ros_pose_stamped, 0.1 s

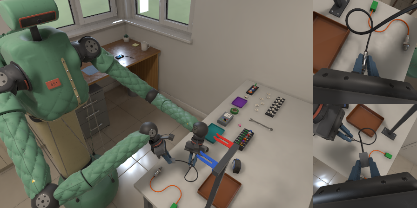R 775 126 176, 51 16 -85, 60 -77 22, 24. L 857 240 73, 13 -50 -86, -99 -13 -7, 15. Camera 1089 -411 1055, -46 62 -63, 80 60 0
right_pose: {position: {x: 0.7746, y: 0.1257, z: 0.1759}, orientation: {x: 0.899, y: 0.339, z: 0.275, w: 0.017}}
right_gripper: {position: 0.0239}
left_pose: {position: {x: 0.8574, y: 0.2401, z: 0.0725}, orientation: {x: 0.720, y: -0.641, z: 0.221, w: 0.149}}
left_gripper: {position: 0.0147}

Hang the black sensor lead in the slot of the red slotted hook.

right_pose: {position: {x: 0.7839, y: 0.1257, z: 0.2318}, orientation: {x: 0.859, y: 0.421, z: 0.281, w: 0.074}}
right_gripper: {position: 0.0001}
left_pose: {position: {x: 0.8626, y: 0.2342, z: 0.0914}, orientation: {x: 0.736, y: -0.604, z: 0.272, w: 0.144}}
left_gripper: {position: 0.0001}
